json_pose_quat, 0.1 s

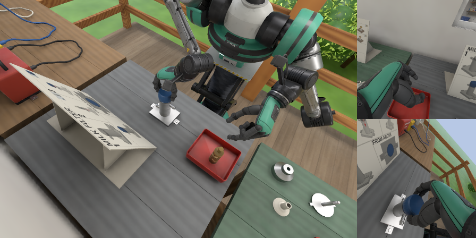R 475 -83 991, -2 1 -100, -11 -99 -1, 54, tips 14 12 125, 24 81 126, 6 80 126, -10 43 56, -22 42 51. L 509 186 1065, 36 -60 -72, -86 -51 0, 25, tips 15 -19 124, 15 -74 125, 6 -44 74, -10 -40 66, -22 -39 60. Base. Camera 825 174 1480, -49 -26 -83, -58 81 9
{"right": {"position": [0.475, -0.083, 0.991], "rotation": [0.003, -0.999, 0.053, 0.009], "gripper": 0.054, "thumb": [0.014, 0.012, 0.125], "index": [0.024, 0.081, 0.126], "middle": [0.006, 0.080, 0.126], "ring": [-0.010, 0.043, 0.056], "little": [-0.022, 0.042, 0.051]}, "left": {"position": [0.509, 0.186, 1.065], "rotation": [0.185, 0.808, -0.456, 0.325], "gripper": 0.025, "thumb": [0.015, -0.019, 0.124], "index": [0.015, -0.074, 0.125], "middle": [0.006, -0.044, 0.074], "ring": [-0.010, -0.040, 0.066], "little": [-0.022, -0.039, 0.060]}, "base": [0.000, 0.000, 0.000]}

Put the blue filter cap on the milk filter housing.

{"right": {"position": [0.475, -0.083, 0.990], "rotation": [0.004, -0.991, -0.136, 0.005], "gripper": 0.070, "thumb": [0.015, 0.004, 0.124], "index": [0.024, 0.090, 0.125], "middle": [0.006, 0.090, 0.125], "ring": [-0.010, 0.042, 0.060], "little": [-0.022, 0.041, 0.054]}, "left": {"rotation": [0.185, 0.808, -0.457, 0.324], "ring": [-0.010, -0.040, 0.065]}}
